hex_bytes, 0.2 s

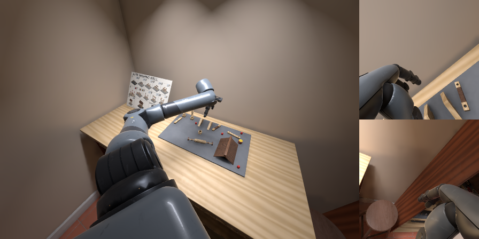R 562 260 -78, 0 100 0, 87 0 50, 96, tips 17 -13 122, 29 106 123, 6 107 125, -18 107 121. L 187 448 641, -2 100 0, -51 -1 -86, 63, tips 17 7 124, 28 -100 125, 6 -44 75, -13 -41 66. Base. Head 60 39. Camera 1400, 0 63 78, 100 0 0

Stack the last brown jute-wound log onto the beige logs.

800800800800800800000800800800800800800800800800800800800A2A7138FF80B811A2B577800800800800800800800800800800800800800800800800800
